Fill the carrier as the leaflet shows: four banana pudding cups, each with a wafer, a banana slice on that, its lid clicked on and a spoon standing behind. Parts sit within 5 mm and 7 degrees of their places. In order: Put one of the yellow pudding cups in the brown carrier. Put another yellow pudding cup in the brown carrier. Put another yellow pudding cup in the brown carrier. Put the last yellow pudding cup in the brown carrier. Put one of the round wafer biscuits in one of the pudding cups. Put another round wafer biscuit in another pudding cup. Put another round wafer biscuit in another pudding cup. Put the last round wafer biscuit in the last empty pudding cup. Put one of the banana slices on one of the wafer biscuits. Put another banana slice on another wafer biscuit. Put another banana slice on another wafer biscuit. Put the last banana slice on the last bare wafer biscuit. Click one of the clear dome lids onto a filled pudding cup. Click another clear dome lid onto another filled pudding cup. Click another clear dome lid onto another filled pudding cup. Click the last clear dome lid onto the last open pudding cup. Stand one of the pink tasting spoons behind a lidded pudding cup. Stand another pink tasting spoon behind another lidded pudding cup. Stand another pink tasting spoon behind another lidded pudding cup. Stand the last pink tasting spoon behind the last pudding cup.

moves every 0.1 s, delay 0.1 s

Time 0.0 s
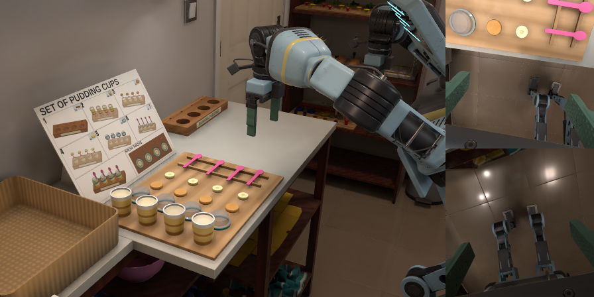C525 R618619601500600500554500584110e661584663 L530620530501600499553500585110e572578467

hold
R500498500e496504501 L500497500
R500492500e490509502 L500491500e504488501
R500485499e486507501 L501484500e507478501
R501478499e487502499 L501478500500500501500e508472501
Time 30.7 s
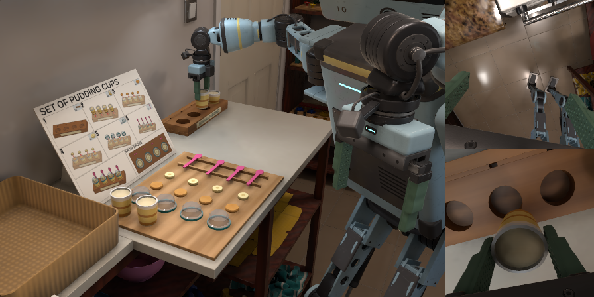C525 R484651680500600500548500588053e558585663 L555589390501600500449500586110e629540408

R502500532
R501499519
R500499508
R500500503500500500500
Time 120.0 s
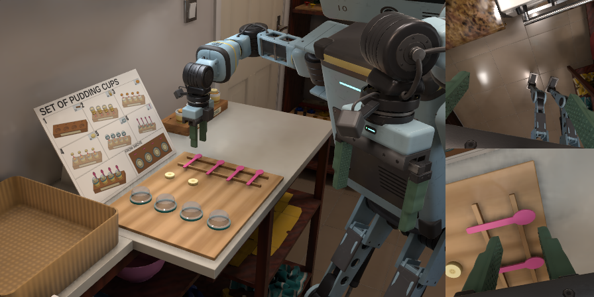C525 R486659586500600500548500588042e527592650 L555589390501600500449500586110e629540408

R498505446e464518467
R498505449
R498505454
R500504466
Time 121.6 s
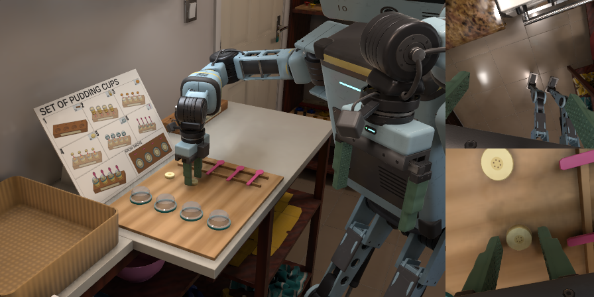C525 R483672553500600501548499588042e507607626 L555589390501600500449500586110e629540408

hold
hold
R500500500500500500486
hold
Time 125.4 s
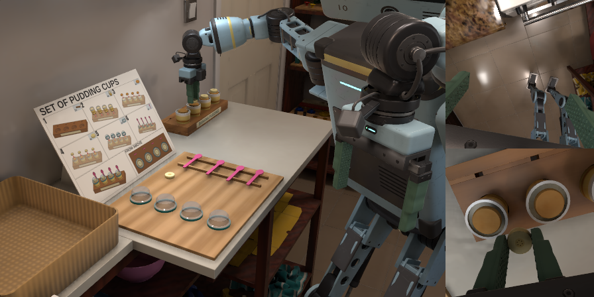C525 R477651665500600500548500588027e552580661 L555589390501600500449500586110e629540408

R500499519
R500500509
hold
R500500500500500500500
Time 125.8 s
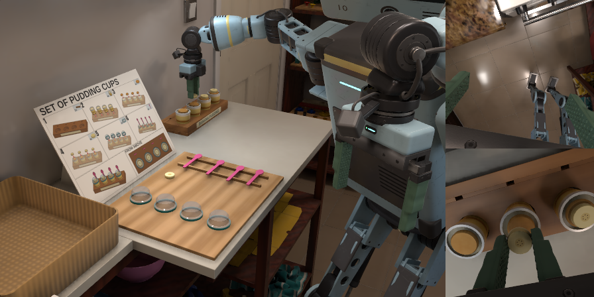C525 R476650674500600500548500588027e551581660 L555589390501600500449500586110e629540408

hold
R500500500
R500503500
R501507499
R501511499
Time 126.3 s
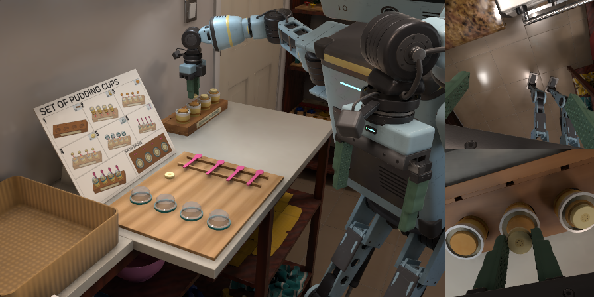C525 R476651674500600500548500588027e551581660 L555589390501600500449500586110e629540408

R501513500
R500511500
R500507500
R500503500
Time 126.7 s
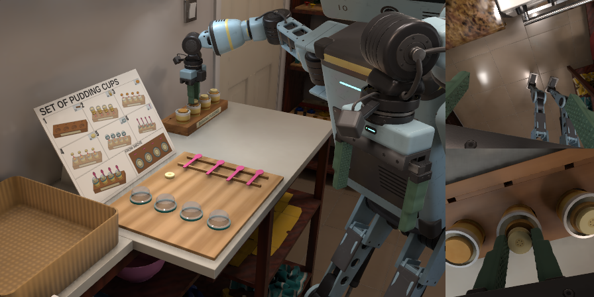C525 R476656674500600500548500588027e550582660 L555589390501600500449500586110e629540408

R500501500
hold
hold
R500500500500500500511
hold
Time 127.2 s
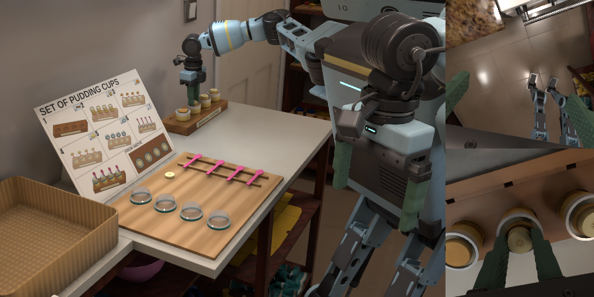C525 R476657674500600500548500588028e550582660 L555589390501600500449500586110e629540408

hold
hold
R500496500
R500490500
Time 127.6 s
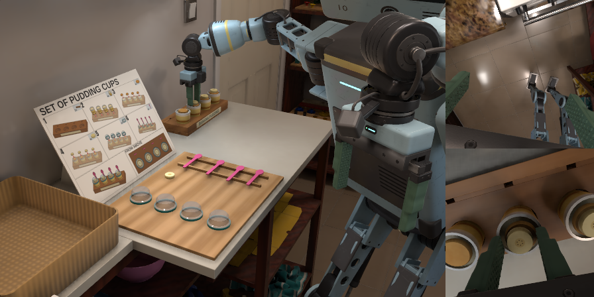C525 R476657674500600500548500588038e550582660 L555589390501600500449500586110e629540408

R500485494500500500504
R499482483
R499487469e507498501
R499497457e504500501
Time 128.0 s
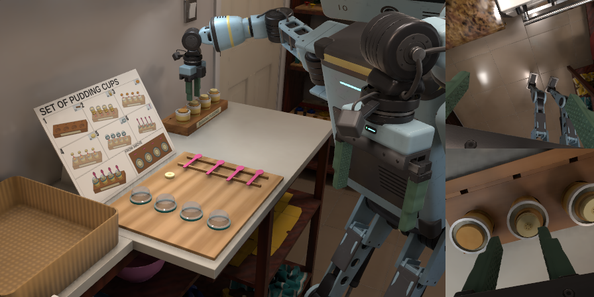C525 R476650669500600500548500588042e551580661 L555589390501600500449500586110e629540408

R499505449e500501500
R498507446
R498508446500500500500
R497507446
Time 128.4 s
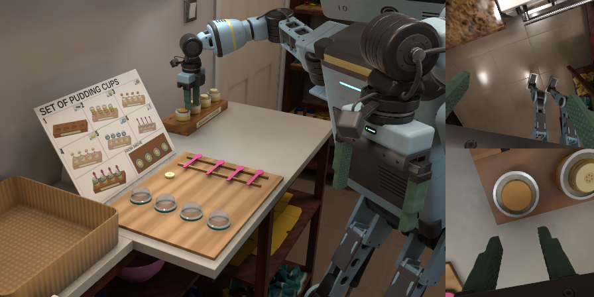C525 R476652644500600501548499588042e550581660 L555589390501600500449500586110e629540408

R496507447
R496507447
R495507446
R494507446
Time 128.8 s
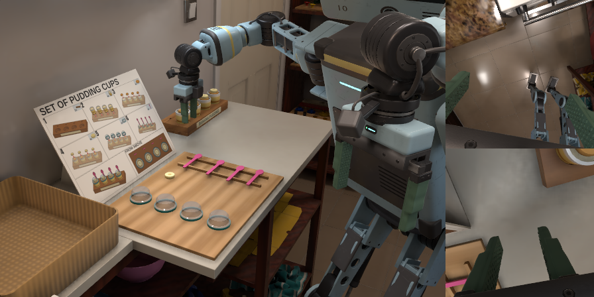C525 R476655623500600501548499588042e544583658 L555589390501600500449500586110e629540408

R494507447
R493507447
R493507447
R492507447499500501500
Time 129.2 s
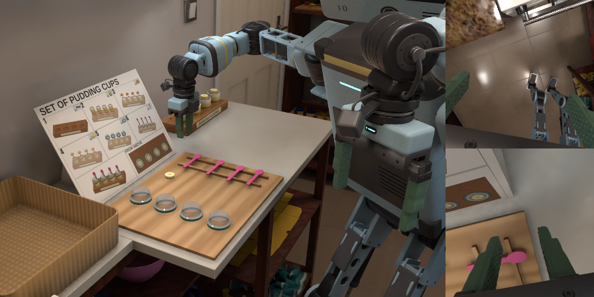C525 R473657600501600501548499588042e531589652 L555589390501600500449500586110e629540408

R492507447
R491507447
R491507449e468516468
R491506452
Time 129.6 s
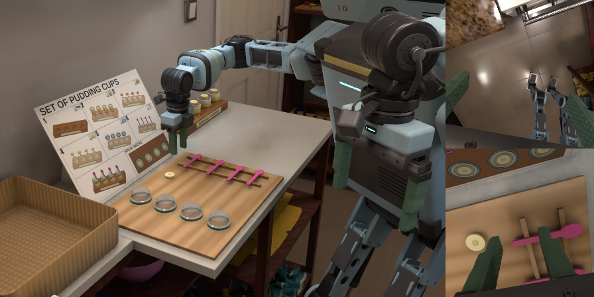C525 R471660576500600500548500588042e517599641 L555589390501600500449500586110e629540408

R492504460
R495504474
R497502486
hold
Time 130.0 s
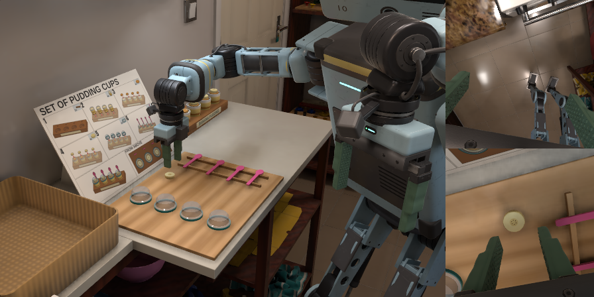C525 R468662561500600500548500588042e508604629 L555589390501600500449500586110e629540408

hold
hold
R498505501
R496510502
